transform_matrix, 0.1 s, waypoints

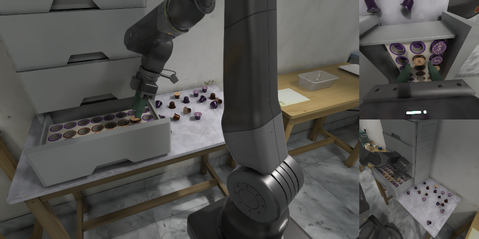R 496 145 154, 4 40 -91, -100 9 0, 45. Base. Camera -117 287 536, 74 -37 -57, -45 -89 -1
matrix: -0.086 -0.996 0.037 0.496 -0.910 0.094 0.404 0.145 -0.405 0.001 -0.914 0.154; gripper: 0.045
base: 0.000 0.000 0.000

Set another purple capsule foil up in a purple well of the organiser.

matrix: -0.085 -0.996 0.041 0.487 -0.911 0.094 0.401 0.104 -0.403 -0.003 -0.915 0.164
